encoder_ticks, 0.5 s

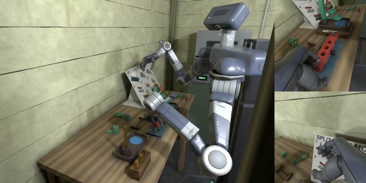R joints 68 62 -31 100 88 -97 37, 457 -303 280, 6 70 -71, 100 -9 0, 44, tips 15 17 124, 21 76 126, 4 77 126, -12 77 122, -27 79 109. L joints 67 51 -75 113 90 -88 -14, 347 125 78, -33 -19 -93, -48 88 -1, 30, tips 15 -19 124, 14 -84 126, 6 -44 74, -10 -40 66, -22 -39 59. Torso joints 546. Base. Camera 334 927 547, 15 -93 -34, -99 -15 -1
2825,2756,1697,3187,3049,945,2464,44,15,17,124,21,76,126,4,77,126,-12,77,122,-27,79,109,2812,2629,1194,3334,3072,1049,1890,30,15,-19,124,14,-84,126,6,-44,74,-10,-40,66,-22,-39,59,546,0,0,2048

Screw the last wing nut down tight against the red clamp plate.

2826,2758,1699,3197,3050,944,2473,44,15,17,124,21,76,126,4,77,125,-12,77,122,-27,79,109,2858,2623,1193,3343,3089,1020,1860,16,15,-19,124,19,-49,118,6,-44,74,-10,-40,65,-21,-40,59,546,-1,-1,2047
